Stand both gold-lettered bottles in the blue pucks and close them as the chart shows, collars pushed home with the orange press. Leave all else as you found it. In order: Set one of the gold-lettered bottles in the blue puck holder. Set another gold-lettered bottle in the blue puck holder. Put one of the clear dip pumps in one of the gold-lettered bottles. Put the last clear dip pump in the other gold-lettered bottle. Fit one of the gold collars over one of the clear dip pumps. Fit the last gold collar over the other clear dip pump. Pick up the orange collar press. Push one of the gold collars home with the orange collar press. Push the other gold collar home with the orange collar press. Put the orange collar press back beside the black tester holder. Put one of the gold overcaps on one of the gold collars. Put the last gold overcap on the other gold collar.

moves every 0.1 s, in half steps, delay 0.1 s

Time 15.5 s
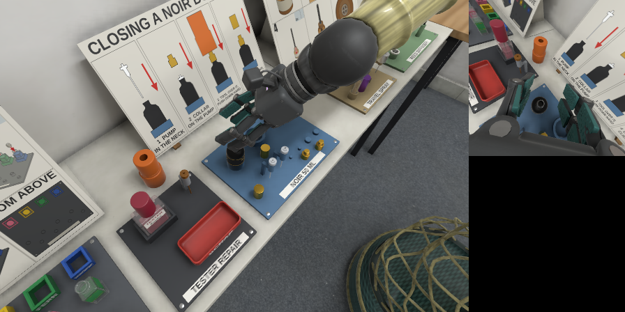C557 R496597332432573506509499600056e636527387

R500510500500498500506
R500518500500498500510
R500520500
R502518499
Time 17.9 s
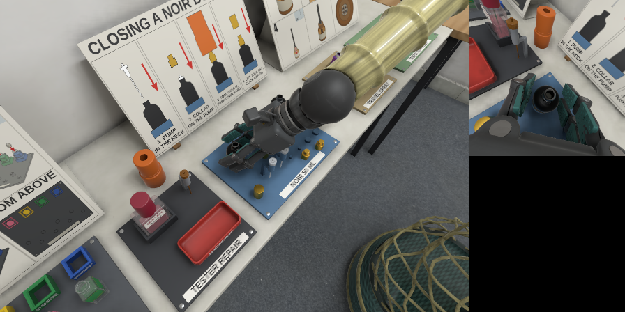C557 R497618332432573506508499600052e633537388

R500498500500500500478
hold
R500500500
hold
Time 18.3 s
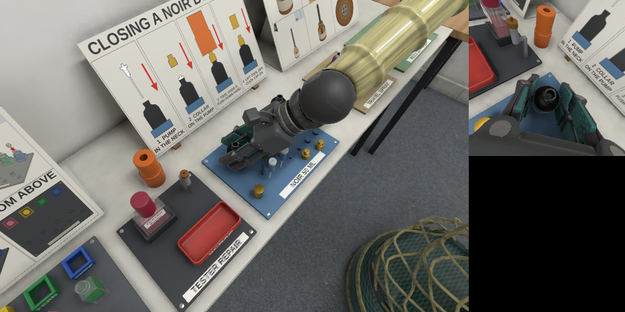C557 R497618332432573506508499600040e633537388

hold
hold
R500490500
R500480500
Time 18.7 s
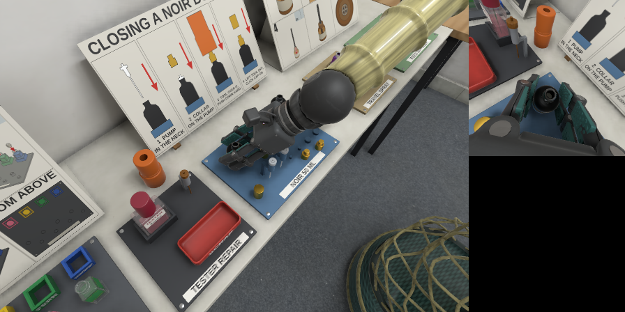C557 R497618332432573506508499600040e633537388

R500474500
R502476499
R500484500
R500490500
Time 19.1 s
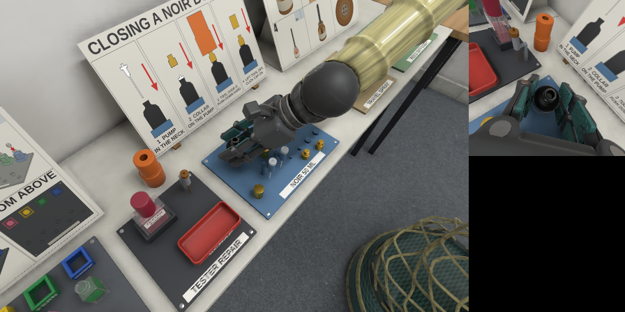C557 R497613332432573506508499600040e634534388

hold
hold
hold
R502498503
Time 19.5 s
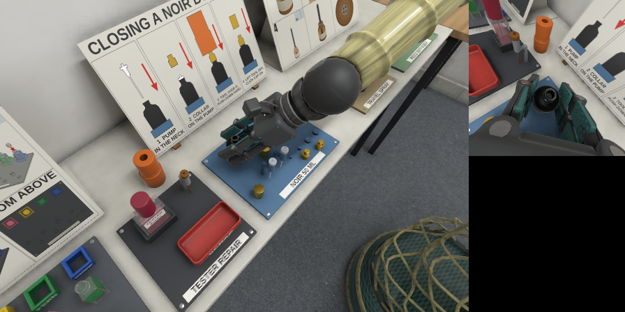C557 R497612332432573506508499600040e634534388

R509494518500502500500
R520490539500506500500
R533484559500508500500
R543480570500510500500
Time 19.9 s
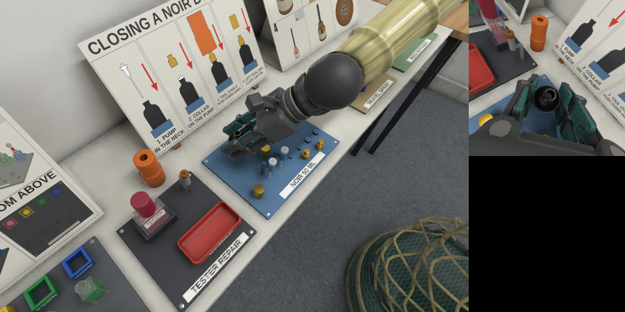C557 R499611336432573507510499600040e636533391

R543480567500510500500
R535486554500508500500
R522492534
R509496513
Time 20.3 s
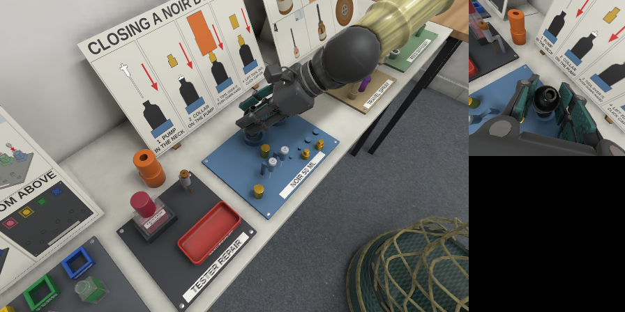C557 R507607350432573511516500599040e646528399

hold
hold
R500508500
R500518500
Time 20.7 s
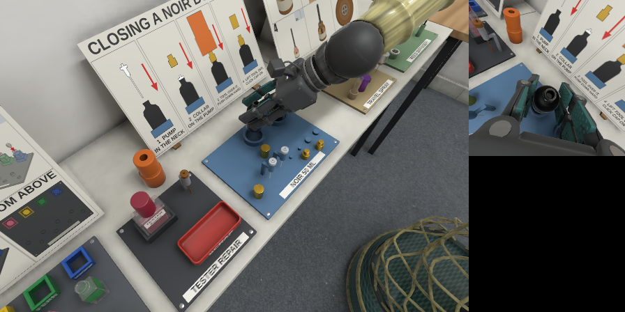C557 R508607352433573512517499599040e647528400

R500522500
R502516499
R502510499
R502506499
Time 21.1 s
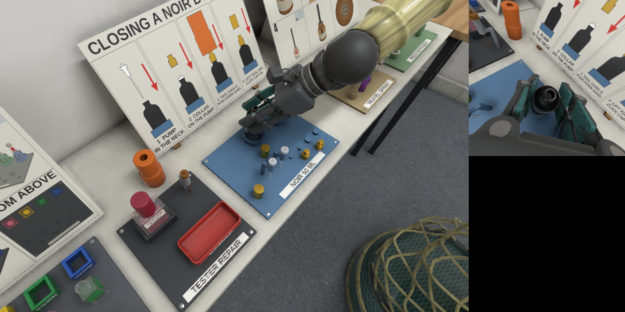C557 R508611352433573512517499599040e646530401

hold
R500500500
hold
hold
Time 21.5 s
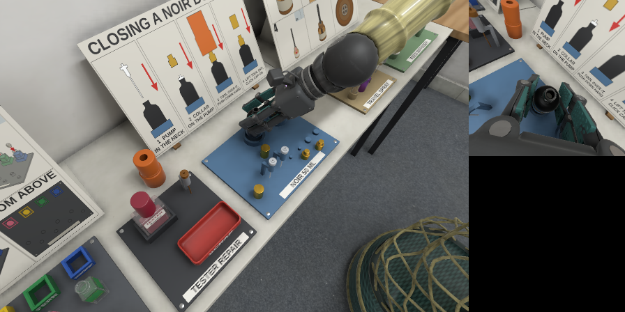C557 R509612352433573512517499599040e646531401

hold
R499508498
R499518498
R500524500
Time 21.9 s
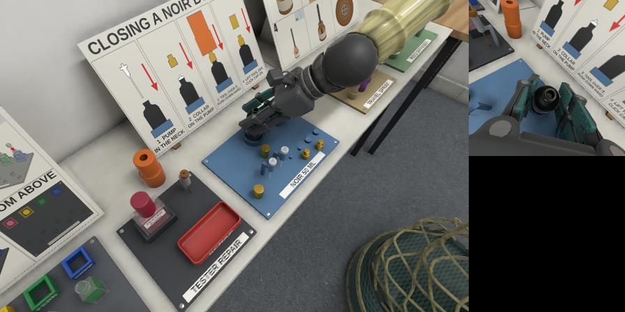C557 R508612352433573512517499599040e646531401

R502522499
R500520500
R497510499
R500502500
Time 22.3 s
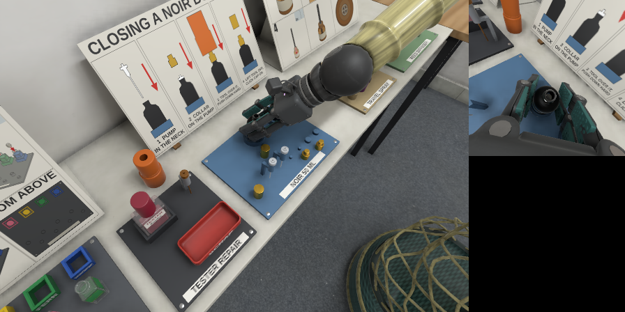C557 R508618352433573512517499599040e645534401

hold
R500500500
hold
R500500500500500500516
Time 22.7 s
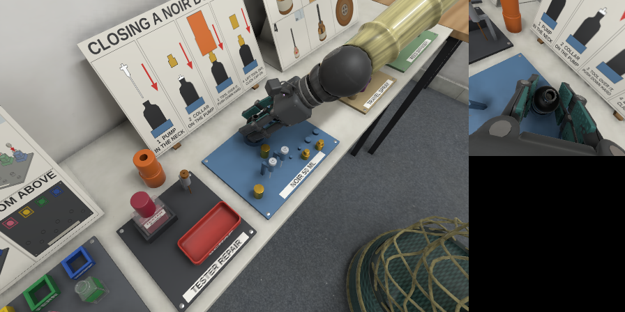C557 R508617352433573512517499599040e645534401

hold
hold
hold
hold
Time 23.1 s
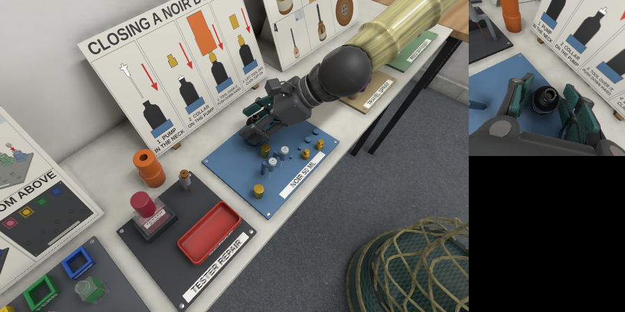C557 R508618352433573512517499599056e645534401

hold
hold
hold
R500498500
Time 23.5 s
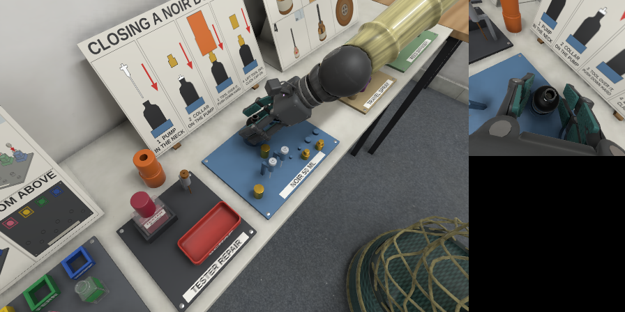C557 R508618352433573512517499599056e645534401

R500484500
R500468500
R502454499
R502448496500500500497
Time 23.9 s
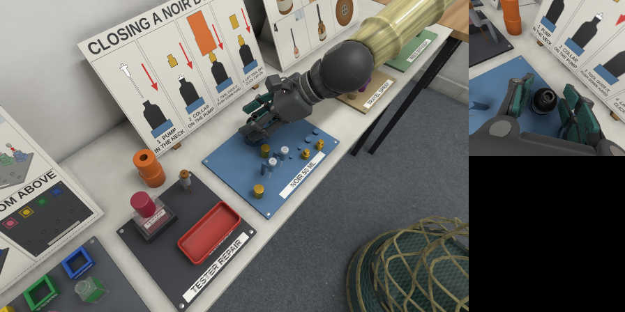C557 R508613352433573512517499599056e646530400

R507446488
R514450477499498503493
R527464457502494506500
R539478439501492509494
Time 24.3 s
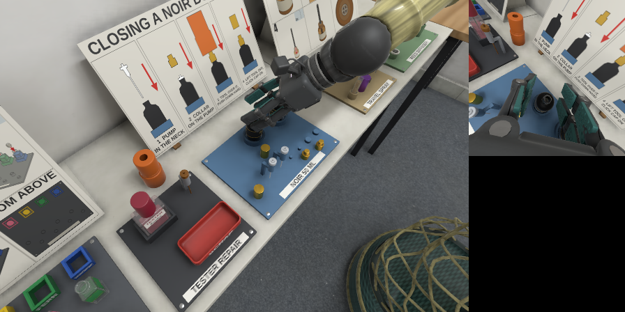C557 R510603349432572511516500599048e648526400

R545486429501492509500
R544488431501492509500
R535490444500492507497
R525492461500494504500
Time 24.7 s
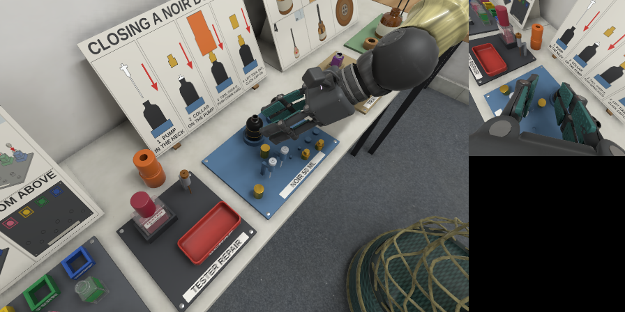C557 R519599335427568508510499599042e651521400

R514496477
R507498486
hold
hold
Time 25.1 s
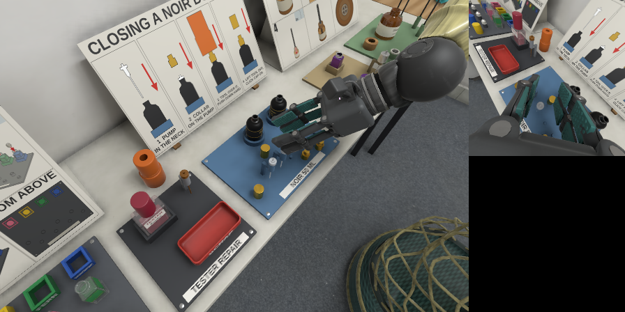C557 R523598328425566506508499600039e651520400

hold
hold
hold
R500510500499500503500
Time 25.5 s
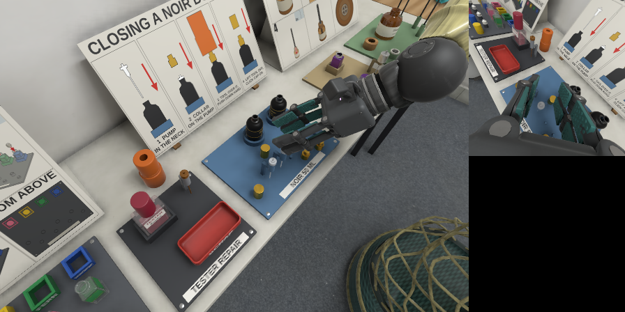C557 R523598328425566506508499600039e651521400

R500522500499500503490
R498526501500500500500
R498524501500500500489
R500518500
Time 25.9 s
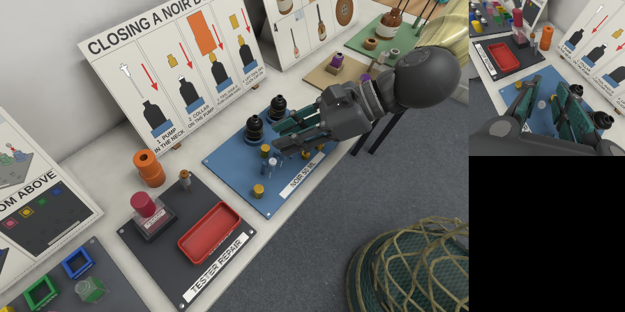C557 R523602329425565506508500600026e650524401

R503510501
hold
R500500500
R500500500500500500484
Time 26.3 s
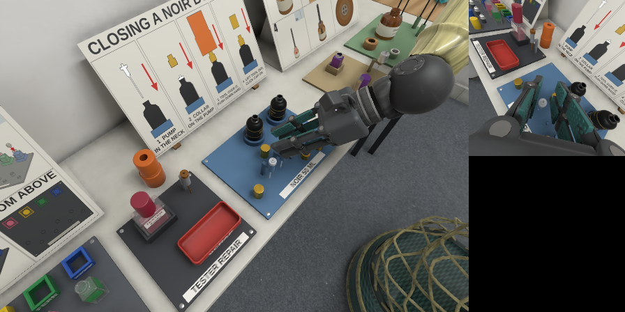C557 R523604329424565506508500600026e650525401

hold
hold
hold
hold
